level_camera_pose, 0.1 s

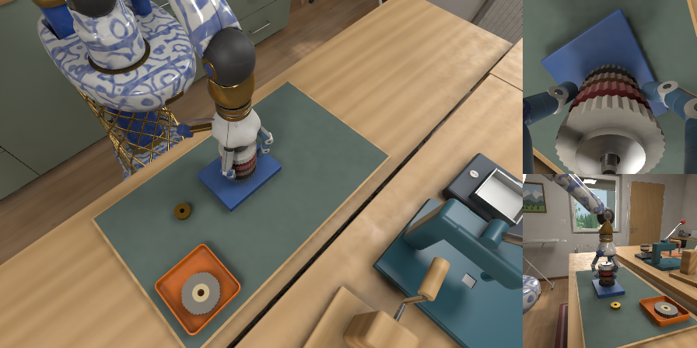R -37 523 329, 0 100 -1, 28 0 96, 73, tips 0 -45 146, 39 22 147, -38 23 146. Base. Camera 1411, 2 88 48, 100 -2 0
R491631332500600499528500596073t500500500i500500500m500500500 B500500500

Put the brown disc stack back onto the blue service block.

R490622332500600499528500596082t500495500i505503500m495502500
